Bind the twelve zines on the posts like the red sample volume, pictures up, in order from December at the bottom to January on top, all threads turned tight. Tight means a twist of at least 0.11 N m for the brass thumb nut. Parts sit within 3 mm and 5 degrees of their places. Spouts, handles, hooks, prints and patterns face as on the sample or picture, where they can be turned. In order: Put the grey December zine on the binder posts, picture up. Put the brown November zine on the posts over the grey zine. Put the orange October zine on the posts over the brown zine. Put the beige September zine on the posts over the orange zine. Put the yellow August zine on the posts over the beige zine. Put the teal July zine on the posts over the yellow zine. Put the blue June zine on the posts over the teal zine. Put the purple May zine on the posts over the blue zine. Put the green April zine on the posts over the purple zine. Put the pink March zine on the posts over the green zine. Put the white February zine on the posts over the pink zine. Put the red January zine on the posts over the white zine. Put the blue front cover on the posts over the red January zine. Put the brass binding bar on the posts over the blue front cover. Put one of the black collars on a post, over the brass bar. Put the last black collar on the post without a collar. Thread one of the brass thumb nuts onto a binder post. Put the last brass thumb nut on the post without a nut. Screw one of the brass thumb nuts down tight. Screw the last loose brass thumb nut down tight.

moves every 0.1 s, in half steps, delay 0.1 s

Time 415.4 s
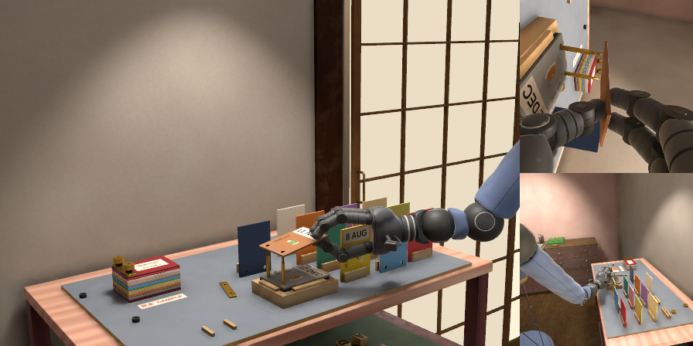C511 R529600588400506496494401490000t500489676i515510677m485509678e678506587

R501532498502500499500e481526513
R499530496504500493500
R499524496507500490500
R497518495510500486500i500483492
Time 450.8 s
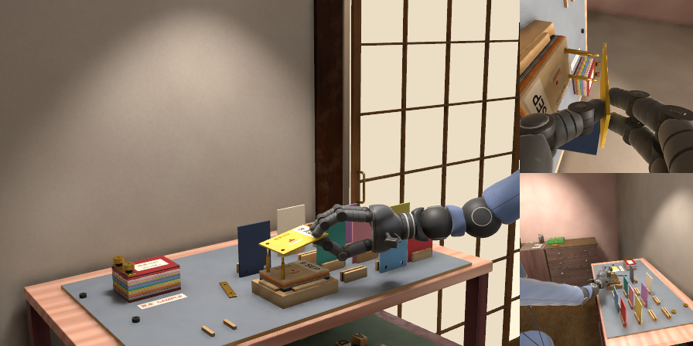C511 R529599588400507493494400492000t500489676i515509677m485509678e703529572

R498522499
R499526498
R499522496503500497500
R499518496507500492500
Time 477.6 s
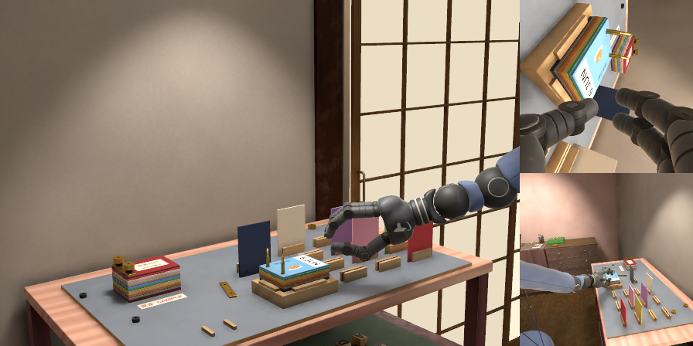C511 R539597593409539518460408498017t500479676i515519678m485519678e707503565

R499432525493526469500
R499444531493526469500
R498460535493526469500
R500472542494526471500
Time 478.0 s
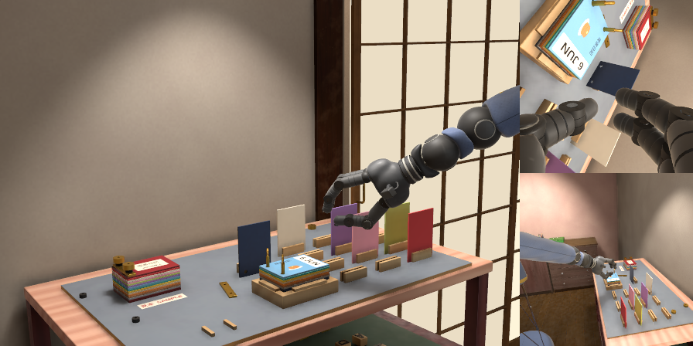C511 R540586600425559530442420512018t500479676i515519678m485519678e702486564

R500482548494528471500
R500490550495528469500
R499496552495526469500
R499498552493526469500
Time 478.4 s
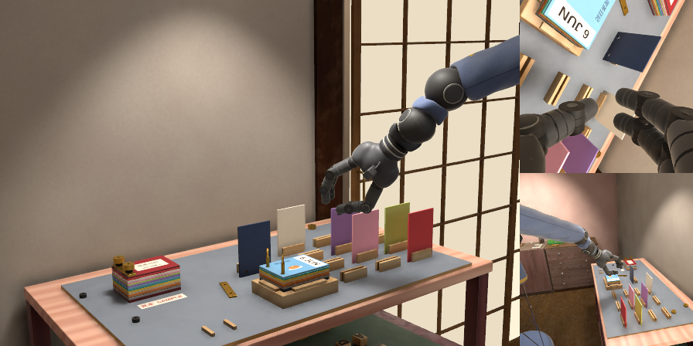C511 R541584611446574540430434527018t500479676i515519678m485519678e687475571

R502498551493528469500
R500498550493528469500
R501498552493528469500
R501498552495526469500
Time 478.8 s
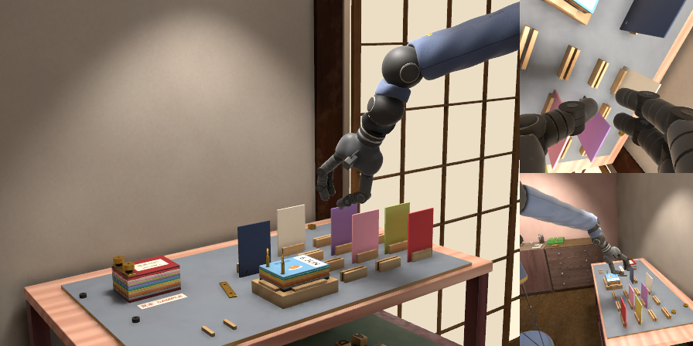C511 R542583623471585543425452545018t500479676i515519678m485519678e668471581

R502500551495526469500
R502500549495524469500
R501500538495520475500e420548545
R503500526497516482500e445556538
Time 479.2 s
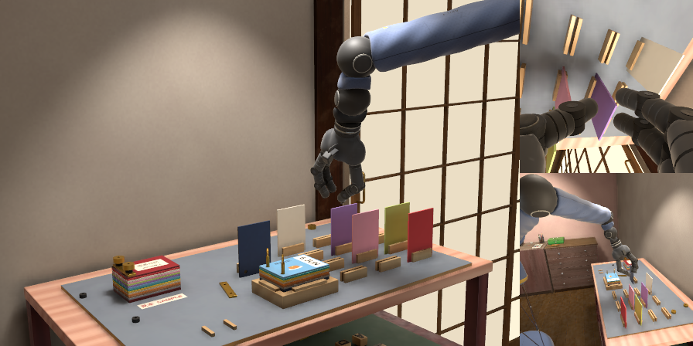C511 R543583633496591542425469559018t500479676i515519678m485519678e650476590

R504500520498512487500
R504500520498510487500e452524521
R503500520498512487500e446502513
R501500519498512487500e442484506
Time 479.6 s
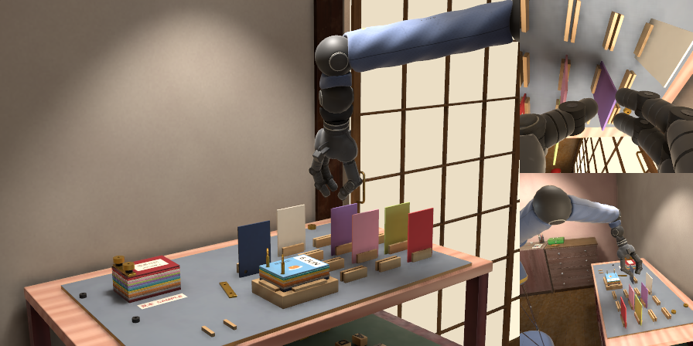C511 R543584638508591540428477566018t500479676i515519678m485519678e641481594

R503498520500510487500e442472499
R503498518500510487500e444470498
R503498518497510489500e444474498
R503498520497510489500e442476497
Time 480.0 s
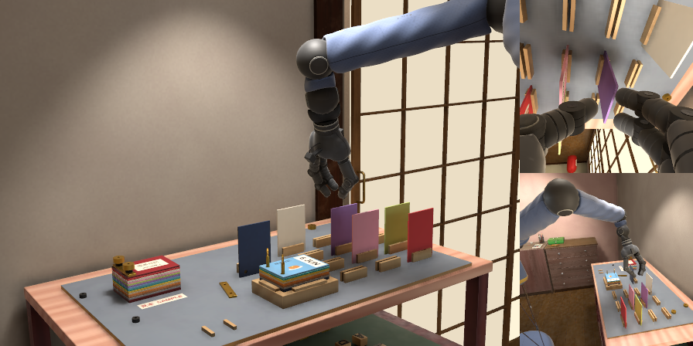C511 R544584642519591537432485572018t500479676i515519678m485519678e629474593

R503502520497510489500e439480496
R503508520498510487500e432484496
R503512520498512487500e425490499
R503514520498512487500e423494498
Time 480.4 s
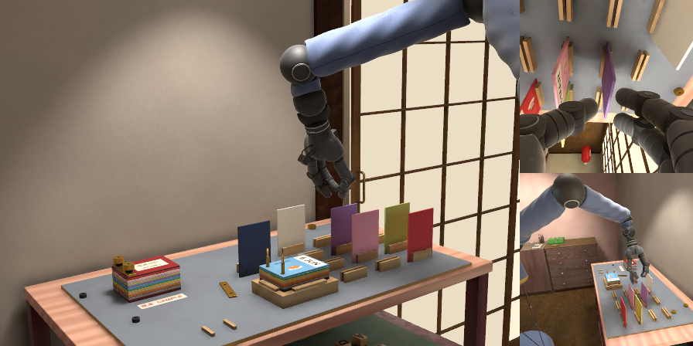C511 R544586647531589533437493577018t500479676i515519678m485519678e615469592

R503518518498512487500e418494494
R504524516498512487500e414490489
R502518509498508491500e428490489
R501508502e462498495
